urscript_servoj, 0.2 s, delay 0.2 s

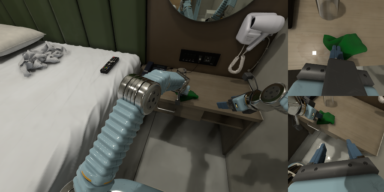R joints -14 7 -13 112 4 23 132, 570 -200 158, 61 28 -74, 58 -79 17, 66. L joints -31 55 -19 73 -19 26 23, 728 -1 25, 58 -10 -81, -17 -99 0, 2. Torso joints 183. Camera 52 24 592, 70 22 -68, 31 -95 0
servoj([-0.2487, 0.1299, -0.2325, 1.9597, 0.0619, 0.4012, 2.2995]) # right
rq_move(76) # right
servoj([-0.5440, 0.9528, -0.3350, 1.2805, -0.3301, 0.4464, 0.3948]) # left
rq_move(250) # left
set_torso([0.183])

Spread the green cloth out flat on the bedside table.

servoj([-0.5256, 0.9194, -0.2992, 1.2806, -0.3338, 0.4609, 0.3445]) # left
rq_move(255) # left
